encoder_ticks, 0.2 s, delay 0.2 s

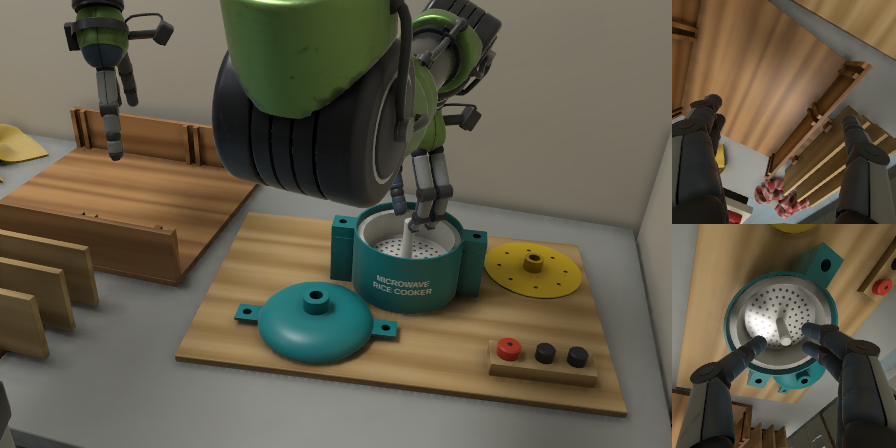R joints 27 3 87 25 -71 129, 471 -388 917, -16 -2 -99, -93 -34 15, 38, tips 0 -28 145, 12 27 146, -12 27 146. L joints -21 42 40 18 -112 29, 601 -12 986, 8 -2 -100, -99 -11 -7, 126, tips 0 75 145, 12 -74 147, -12 -74 147. Torso joints 816. Base. Camera -244 -228 1340, 85 -8 -52, -7 -100 3
2360,2087,3038,2332,1242,3520,38,0,-28,145,12,27,146,-12,27,146,1809,2523,2502,2255,769,2379,126,0,75,145,12,-74,147,-12,-74,147,816,0,0,2048

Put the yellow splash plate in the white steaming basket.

2467,2157,2984,2354,1241,3495,41,0,-29,146,12,28,146,-12,28,146,1809,2524,2499,2255,770,2379,126,0,75,145,12,-74,147,-12,-74,147,816,0,0,2048
